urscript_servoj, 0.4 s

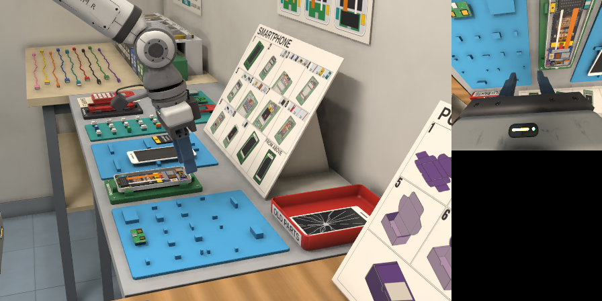R joints 7 10 117 2 40 -10, 528 -53 85, 22 0 -98, -2 100 -1, 44. Torso joints 340. Base. Camera 309 -1012 492, 27 89 -37, 96 -30 0
servoj([0.1232, 0.1735, 2.0494, 0.0351, 0.7028, -0.1686])
rq_move(153)
set_torso([0.340])
set_base([0.000, 0.000, 0.0000])

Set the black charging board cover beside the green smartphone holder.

servoj([-0.0116, -0.0221, 2.3431, -0.0017, 0.5223, -0.0149])
